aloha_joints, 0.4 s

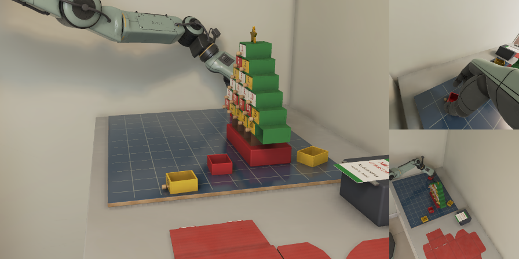R joints -22 57 26 -38 -57 99, 892 222 69, 35 23 -91, 57 -82 1, 29, tips 19 23 149, 20 90 150, 8 52 90, -13 48 79. Torso joints 636. Base. Camera 461 -938 363, 22 93 -31, 97 -23 -1
[-0.381, 1.003, 0.451, -0.664, -0.998, 1.733, 0.25, 0.019, 0.023, 0.149, 0.020, 0.090, 0.150, 0.008, 0.052, 0.090, -0.013, 0.048, 0.079, 0.636, 0.000, 0.000, 0.000]

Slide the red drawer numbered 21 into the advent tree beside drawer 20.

[-0.383, 0.982, 0.493, -0.657, -1.016, 1.720, 0.26, 0.019, 0.022, 0.149, 0.019, 0.090, 0.150, 0.007, 0.052, 0.089, -0.014, 0.049, 0.079, 0.636, 0.001, 0.000, 0.000]
